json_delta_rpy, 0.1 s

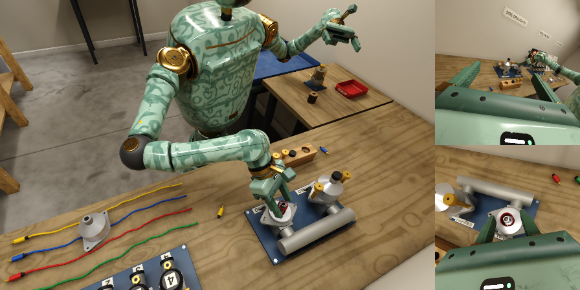R 577 -269 124, 60 11 -79, 17 -99 -1, 52. L 379 326 333, 63 -78 -7, -76 -63 16, 110. Base. Camera 656 -627 701, -47 49 -74, 70 71 3

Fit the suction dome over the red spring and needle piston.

{"right": {"position": {"x": -8.0, "y": -6.0, "z": 8.0}, "rotation": {"roll": 0.0, "pitch": 0.0, "yaw": -0.5}}}
